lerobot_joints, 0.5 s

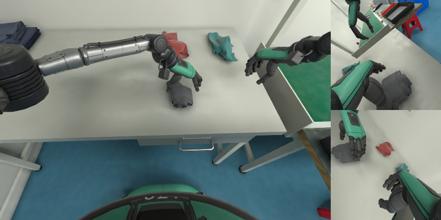R joints 68 83 -72 107 86 -45 -3, 494 -349 917, -1 0 -100, 90 43 -1, 33, tips 15 23 124, 21 70 126, 4 71 125, -13 71 122, -28 73 109. L joints 82 14 -94 70 102 -48 -40, 505 -97 849, 0 1 -100, -5 100 1, 96, tips 15 12 123, 21 -105 124, 4 -106 125, -12 -107 122, -28 -105 102. Torso joints 266. Base. Head -3 52. Camera 117 -4 1306, 54 -3 -84, -5 -100 1
{"right_j1.pos": 67.7, "right_j2.pos": 83.4, "right_j3.pos": -72.0, "right_j4.pos": 106.7, "right_j5.pos": 86.2, "right_j6.pos": -44.8, "right_j7.pos": -3.1, "right_grip.pos": 34, "right_thumb_x.pos": 15.0, "right_thumb_y.pos": 22.9, "right_thumb_z.pos": 124.5, "right_index_x.pos": 21.0, "right_index_y.pos": 70.4, "right_index_z.pos": 125.5, "right_middle_x.pos": 4.2, "right_middle_y.pos": 70.8, "right_middle_z.pos": 125.3, "right_ring_x.pos": -12.6, "right_ring_y.pos": 70.8, "right_ring_z.pos": 122.0, "right_little_x.pos": -27.9, "right_little_y.pos": 72.9, "right_little_z.pos": 108.9, "left_j1.pos": 81.9, "left_j2.pos": 13.9, "left_j3.pos": -93.9, "left_j4.pos": 70.5, "left_j5.pos": 102.4, "left_j6.pos": -48.3, "left_j7.pos": -39.9, "left_grip.pos": 100, "left_thumb_x.pos": 14.7, "left_thumb_y.pos": 12.0, "left_thumb_z.pos": 122.6, "left_index_x.pos": 21.1, "left_index_y.pos": -105.3, "left_index_z.pos": 124.4, "left_middle_x.pos": 4.0, "left_middle_y.pos": -106.2, "left_middle_z.pos": 125.4, "left_ring_x.pos": -12.4, "left_ring_y.pos": -107.0, "left_ring_z.pos": 121.8, "left_little_x.pos": -28.2, "left_little_y.pos": -104.6, "left_little_z.pos": 102.1, "t1.pos": 266.0, "forward.pos": 0.0, "left.pos": 0.0, "turn_left.pos": 0.0, "pan.pos": -2.9, "tilt.pos": 51.6}

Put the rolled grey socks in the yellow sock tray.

{"right_j1.pos": 67.6, "right_j2.pos": 83.3, "right_j3.pos": -72.1, "right_j4.pos": 106.6, "right_j5.pos": 86.1, "right_j6.pos": -44.7, "right_j7.pos": -3.2, "right_grip.pos": 34, "right_thumb_x.pos": 14.9, "right_thumb_y.pos": 23.1, "right_thumb_z.pos": 124.5, "right_index_x.pos": 20.9, "right_index_y.pos": 71.0, "right_index_z.pos": 125.2, "right_middle_x.pos": 4.1, "right_middle_y.pos": 71.4, "right_middle_z.pos": 125.3, "right_ring_x.pos": -12.6, "right_ring_y.pos": 70.2, "right_ring_z.pos": 122.0, "right_little_x.pos": -27.9, "right_little_y.pos": 73.0, "right_little_z.pos": 108.9, "left_j1.pos": 78.4, "left_j2.pos": 12.2, "left_j3.pos": -95.5, "left_j4.pos": 66.3, "left_j5.pos": 102.9, "left_j6.pos": -45.4, "left_j7.pos": -43.8, "left_grip.pos": 100, "left_thumb_x.pos": 14.7, "left_thumb_y.pos": 12.5, "left_thumb_z.pos": 123.6, "left_index_x.pos": 21.0, "left_index_y.pos": -104.9, "left_index_z.pos": 124.7, "left_middle_x.pos": 4.1, "left_middle_y.pos": -105.8, "left_middle_z.pos": 125.2, "left_ring_x.pos": -12.3, "left_ring_y.pos": -107.1, "left_ring_z.pos": 122.0, "left_little_x.pos": -28.2, "left_little_y.pos": -104.8, "left_little_z.pos": 102.2, "t1.pos": 266.8, "forward.pos": -0.1, "left.pos": 0.2, "turn_left.pos": 0.0, "pan.pos": -3.0, "tilt.pos": 51.6}
